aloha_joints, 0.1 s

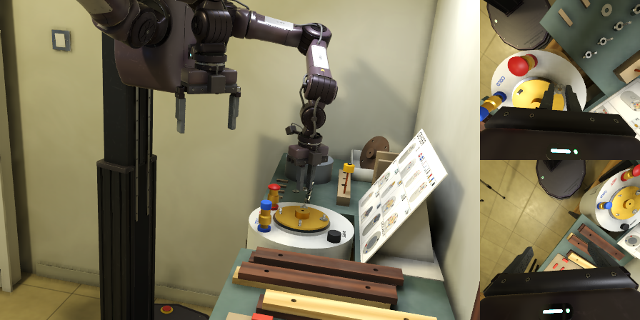R joints 161 66 -146 140 -80 24 -172, 323 -280 1158, 0 -1 -100, 58 82 -1, 110. L joints 82 31 -109 98 -68 -10 120, 433 118 916, 0 0 -100, 59 81 0, 22. Torso joints 853. Base. Camera 833 -1193 1430, -40 86 -31, 90 44 6
[1.423, 0.544, -1.896, 1.704, -1.190, -0.178, 2.091, 0.20, 2.813, 1.153, -2.556, 2.440, -1.403, 0.412, -3.005, 1.00, 0.853, 0.000, 0.000, 0.000]

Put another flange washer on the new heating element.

[1.397, 0.413, -1.861, 1.647, -1.221, -0.189, 2.168, 0.00, 2.815, 1.155, -2.556, 2.442, -1.405, 0.412, -3.004, 1.00, 0.853, 0.000, 0.000, 0.000]
